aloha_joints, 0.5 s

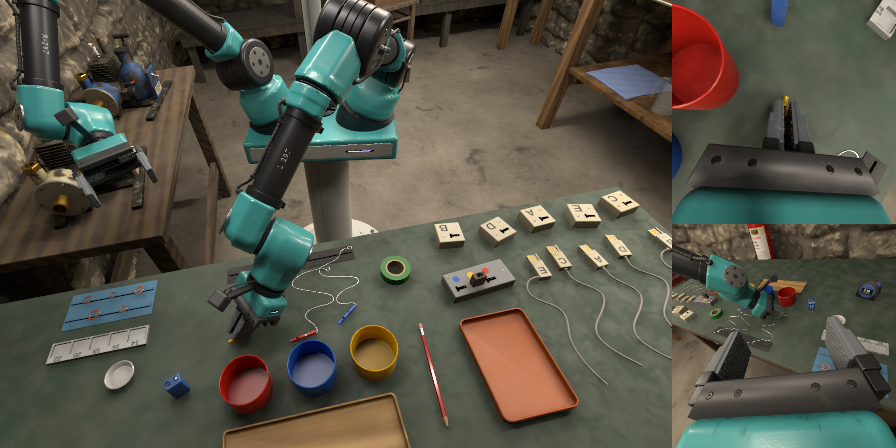R joints 24 22 111 92 51 35, 583 -320 222, 76 62 -21, 63 -77 2, 94. L joints -22 64 75 18 11 130, 772 -110 22, 44 -53 -73, -77 -64 0, 6. Camera 1074 113 633, -68 -6 -73, -2 100 -6
[-0.383, 1.124, 1.307, 0.316, 0.200, 2.271, 0.07, 0.427, 0.376, 1.946, 1.611, 0.894, 0.615, 1.00]

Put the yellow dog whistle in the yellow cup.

[-0.416, 1.021, 1.389, 0.255, 0.233, 2.343, 0.00, 0.427, 0.376, 1.946, 1.611, 0.894, 0.615, 1.00]
